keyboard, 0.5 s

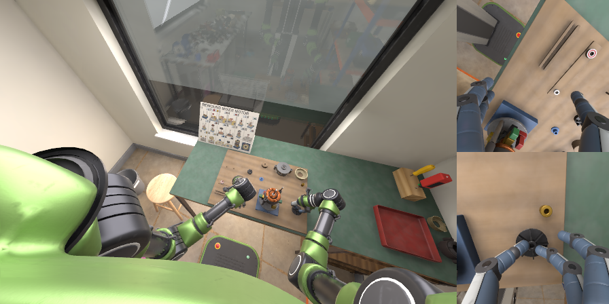R 406 909 233, 1 100 0, 96 -1 -29, 27, tips 0 -15 146, 12 48 147, -12 11 147. L 55 838 296, 1 100 -3, -22 3 97, 124, tips 0 71 146, 12 -70 147, -12 -70 147. Base. Camera 947, 0 82 57, 100 0 0

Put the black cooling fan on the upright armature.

R> a26 r82 w8 e2 x15 L> x43 thumb 0 -18 0 index 0 17 0 middle 0 17 0
